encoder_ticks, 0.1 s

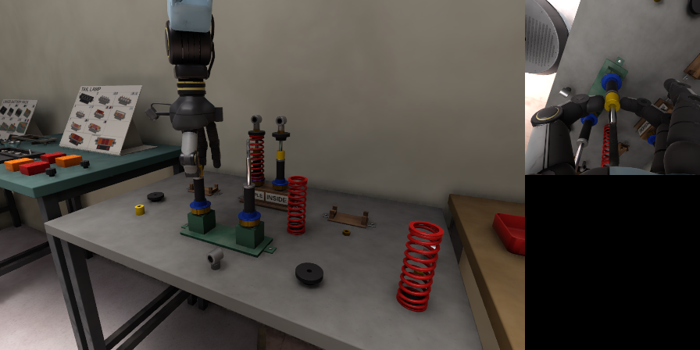R joints 19 40 39 113 -38 40 22, 655 127 158, 2 2 -100, 93 37 2, 21, tips 0 -24 158, 30 94 176, 0 21 161, -30 95 176. Torso joints 509. Camera 141 -244 343, 89 35 -30, 37 -93 0
2263,2502,2495,3332,1615,2499,2300,21,0,-24,158,30,94,176,0,21,161,-30,95,176,509

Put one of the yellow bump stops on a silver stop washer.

2263,2487,2500,3330,1633,2510,2310,25,0,-28,157,30,95,176,0,24,159,-30,96,175,509
